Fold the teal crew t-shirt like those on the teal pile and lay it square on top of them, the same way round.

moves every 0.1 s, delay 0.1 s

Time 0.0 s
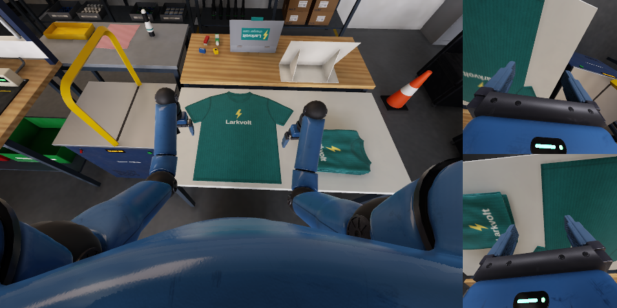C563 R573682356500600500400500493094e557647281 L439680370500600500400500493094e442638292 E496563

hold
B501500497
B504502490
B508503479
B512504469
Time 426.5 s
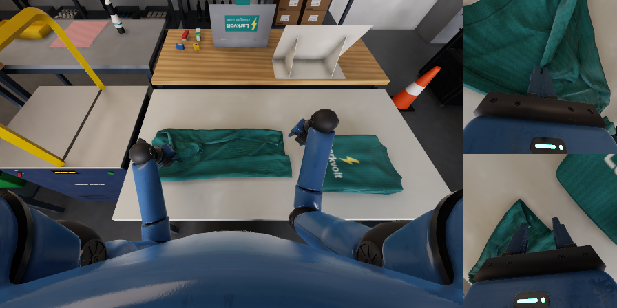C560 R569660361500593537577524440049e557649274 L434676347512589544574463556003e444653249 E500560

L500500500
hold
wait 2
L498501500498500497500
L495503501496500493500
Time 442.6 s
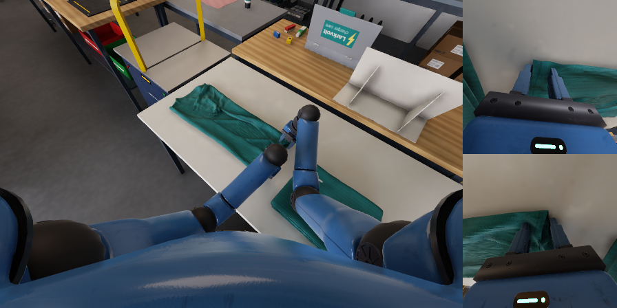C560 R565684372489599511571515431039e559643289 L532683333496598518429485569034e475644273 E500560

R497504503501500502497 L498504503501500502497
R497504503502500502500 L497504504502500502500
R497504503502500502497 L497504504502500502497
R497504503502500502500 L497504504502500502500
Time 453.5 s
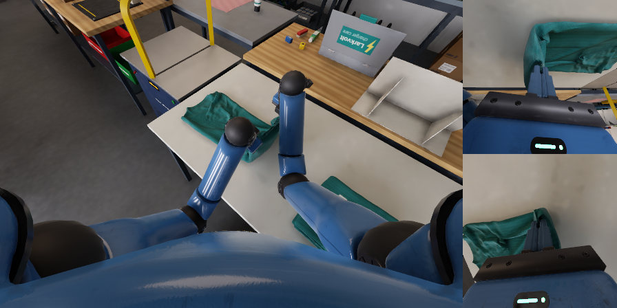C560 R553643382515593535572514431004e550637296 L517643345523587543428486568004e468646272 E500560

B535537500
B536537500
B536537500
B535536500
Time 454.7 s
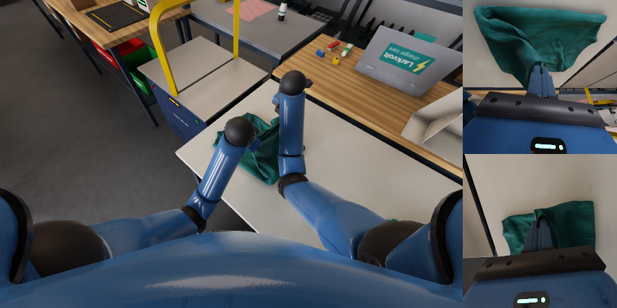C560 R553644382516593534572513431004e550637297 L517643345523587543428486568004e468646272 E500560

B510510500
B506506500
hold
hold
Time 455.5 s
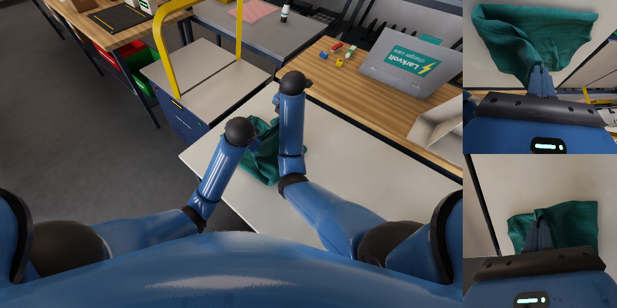C560 R553643382515593535572514431004e548637298 L517643345523587543428486568004e467646274 E500560

hold
hold
hold
hold
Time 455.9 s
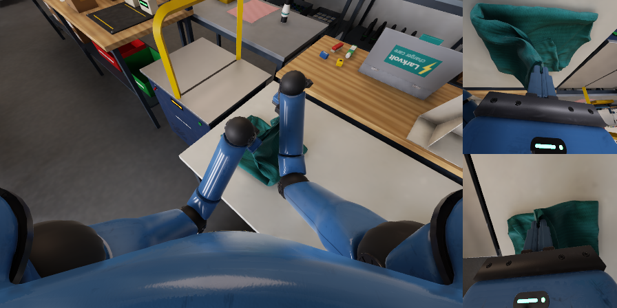C560 R553643382515593534572514431004e548637298 L517643345523587543428486568004e467646274 E500560

hold
hold
R496501503499500500500 L496502503498500500500
R493503507498500501500 L492504505497500500500
R491505509497499501500 L489506507497500501500
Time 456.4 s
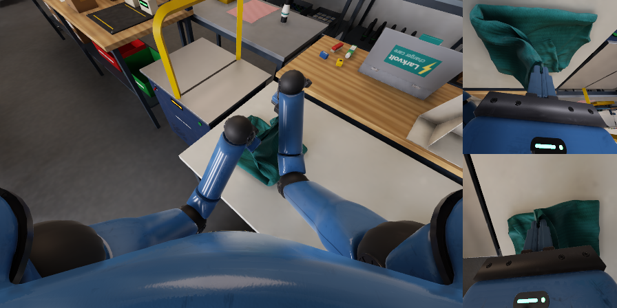C560 R552644383515593533571513431004e548636299 L516644346523588541428487569004e466646275 E500560

R490506509496499501500 L488507507496500501500
R490507509496500501500 L488507507496499501500
R490508509496500501500 L489508507496499501500
R491509509496499501500 L489509507495500501500
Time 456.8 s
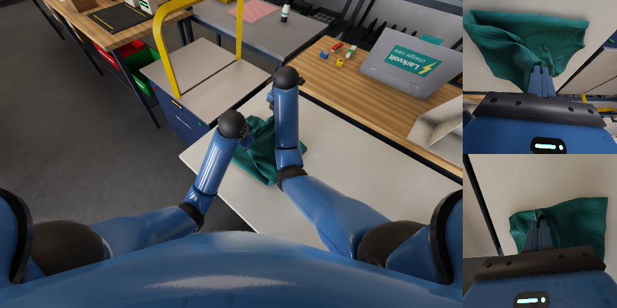C560 R548647387513595528572510431004e547633302 L511647349522591536428490569004e465646276 E500560

R491509509496499500500 L489510507495500501500
R491511508497500500500 L490511507496499501500
R492511507497500501500 L490511506496499501500
R492511506497500501500 L492511505496500501500
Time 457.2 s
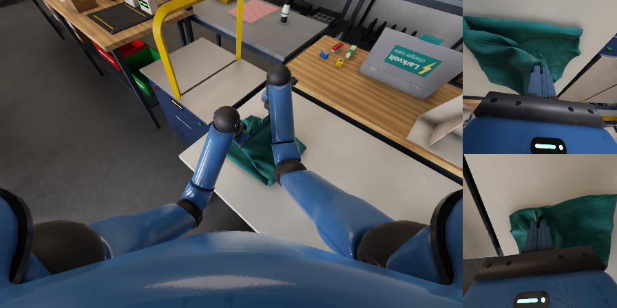C560 R544652391513597522572507431004e545630306 L506652352520593530428493569004e463645279 E500560

R493511506497500500500 L493511505496500502500
R494511505497500500500 L493511504496500501500
R495509504 L494509503497500501500
R497505502 L497505502
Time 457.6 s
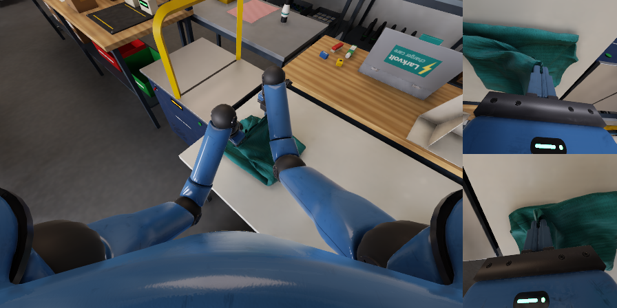C560 R541657394512598518572504431004e544627309 L503657354518595524428496569004e462645280 E500560

hold
L500500499
hold
hold
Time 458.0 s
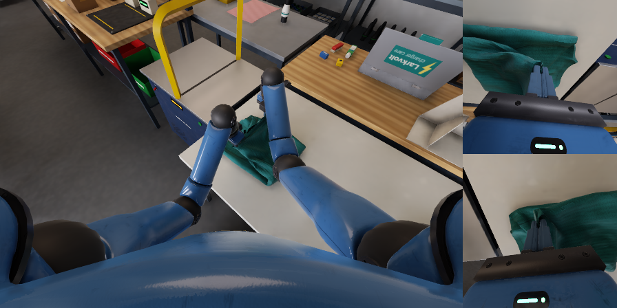C560 R541658394512598518572504431004e544627309 L503658355518596524428496569004e462645281 E500560

hold
hold
R500499501 L499499501
hold
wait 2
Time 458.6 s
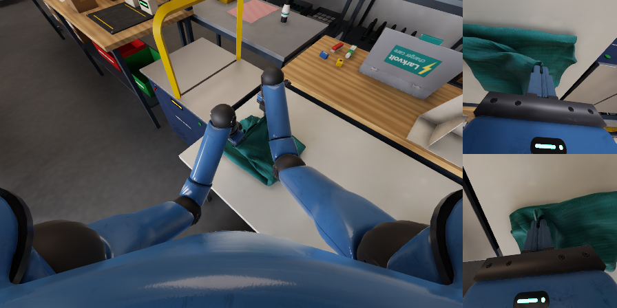C560 R541658394512598518572504431004e544627309 L503658355518596524428496569004e462645281 E500560

L500500499
hold
R499500499 L499500500
R498500499499499500500 L496499502
R497500499 L493498503
R496499499 L491498503501500500500
R496500499 L490498503502499500500
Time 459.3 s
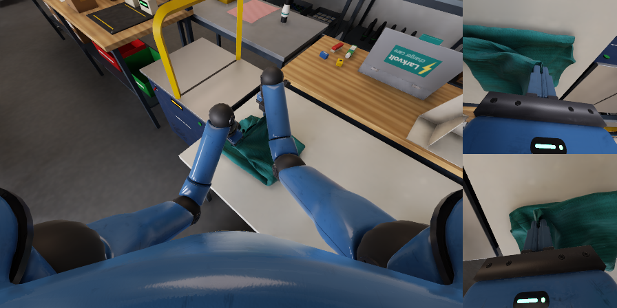C560 R540658394511598517572504431004e543627309 L501657356518596524428496570004e461645281 E500560

R496500499 L490498504
R496500499 L490498504501500500500
R496500499 L491498504502500500500
R497500499 L492498503
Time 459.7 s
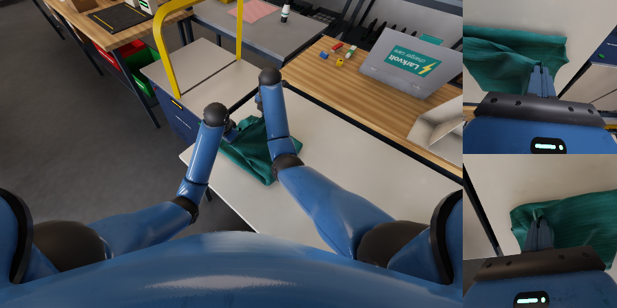C560 R538658394512598517572504431004e543627309 L497657357518595526428495569004e460645281 E500560

R497499499 L493498503501500500500
R498499499 L495499502
hold
hold
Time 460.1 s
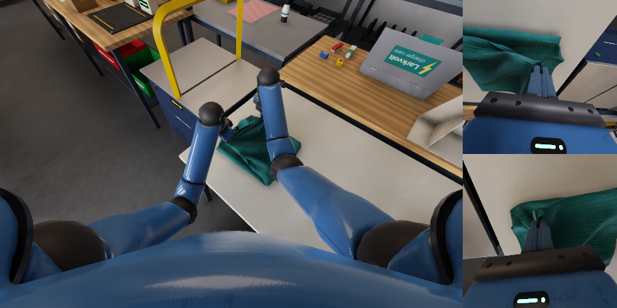C560 R537658394512598517572504431004e542627309 L494656359518594528428493569004e458645281 E500560

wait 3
L499499500
R500500500500500499500
hold
hold
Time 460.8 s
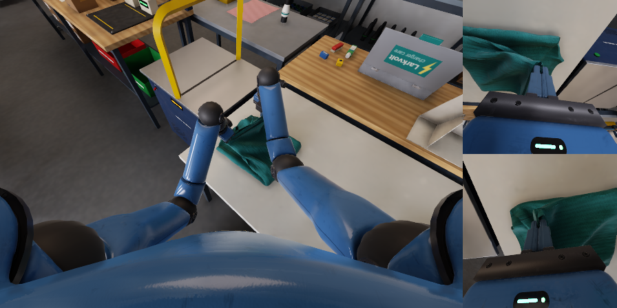C560 R537658394512598517572503431004e542627309 L493656359518594528428493569004e458645281 E500560

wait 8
L500500499
R501499499 L501500498 B501501500
R503499497 L503500497 B502503500
R505500495 L504500496 B504505500
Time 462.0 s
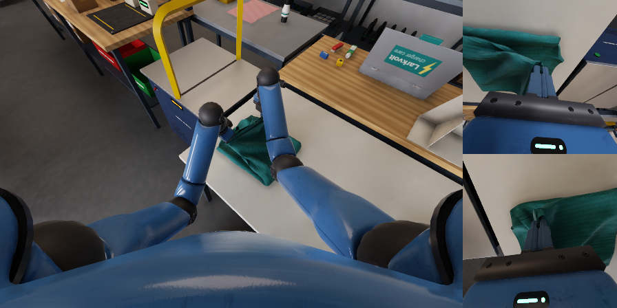C560 R537658393512598517572503431004e542627309 L494656358518594528428493569004e458645281 E500560

R506500494 L505500494 B506506500
R507500493499500500500 L507500492 B508508500
R508500492 L509500492 B509509500
R509500491 L509500491 B510510500
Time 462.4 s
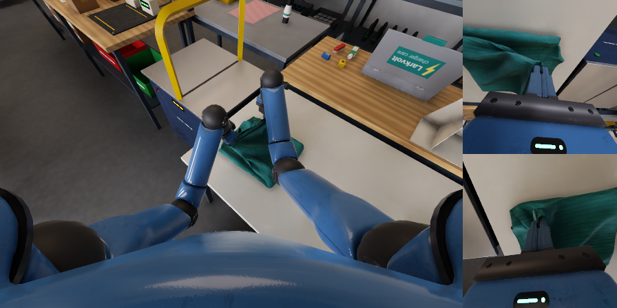C560 R540658390512598517572503431004e544629307 L497656355518594528428493569004e459646279 E500560

R510500490 L510499490 B510510500
R511500489 L510499490 B510510500
R510499490 L510499490 B509510500
R510500491 L510500490 B509510500
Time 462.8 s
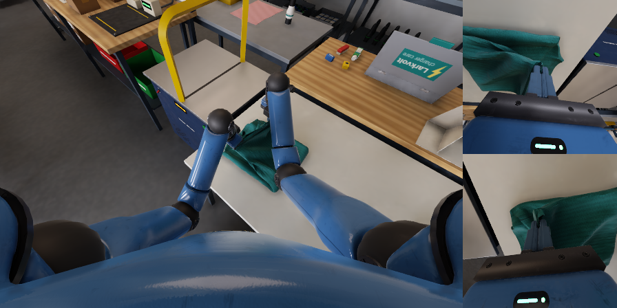C560 R545658386512598517572503431004e546632303 L501656351518594528428493569004e461646276 E500560

R509500492 L508500491 B508509500
R507500493 L506500493 B507507500
R505500494 L505500494 B506505500
R504499496 L505499495 B504504500
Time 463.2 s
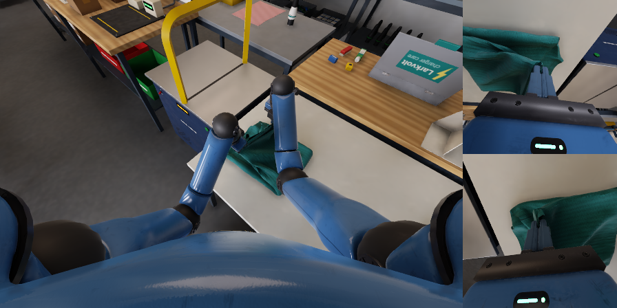C560 R548658383512598517572503431004e548635300 L505656348518594528428493569004e462647275 E500560

R503499498
hold
hold
hold
